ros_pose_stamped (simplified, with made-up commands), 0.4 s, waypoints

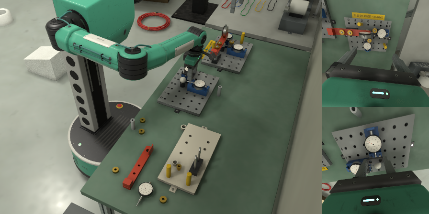R 533 69 106, 0 -1 -100, 11 -99 0, 47. L 551 502 272, 0 0 -100, 0 100 0, 110. Base. Camera 1019 -975 1028, -38 60 -71, 85 53 0
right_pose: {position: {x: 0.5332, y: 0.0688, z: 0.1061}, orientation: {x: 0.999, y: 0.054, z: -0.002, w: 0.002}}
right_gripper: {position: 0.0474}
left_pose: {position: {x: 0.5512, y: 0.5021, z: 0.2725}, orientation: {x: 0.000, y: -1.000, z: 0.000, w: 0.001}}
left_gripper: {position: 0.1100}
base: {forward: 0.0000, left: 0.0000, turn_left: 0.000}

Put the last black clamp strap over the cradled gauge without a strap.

right_pose: {position: {x: 0.5336, y: 0.0670, z: 0.1061}, orientation: {x: 0.999, y: 0.054, z: -0.002, w: 0.002}}
right_gripper: {position: 0.0364}
left_pose: {position: {x: 0.5513, y: 0.5020, z: 0.2725}, orientation: {x: 0.000, y: -1.000, z: 0.000, w: 0.001}}
base: {forward: 0.0002, left: 0.0001, turn_left: 0.000}
